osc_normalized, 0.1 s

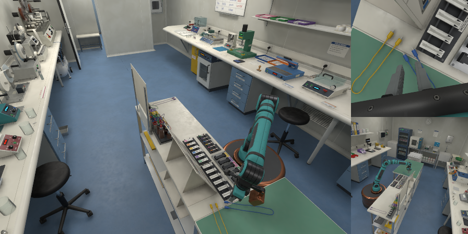R 658 488 98, 15 -14 -98, -72 -70 0, 24. Camera 1104 882 981, -28 -76 -59, -94 35 -1

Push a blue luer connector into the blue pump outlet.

[0.011, 0.005, -0.023, -0.012, -0.018, 0.073, 0.57]
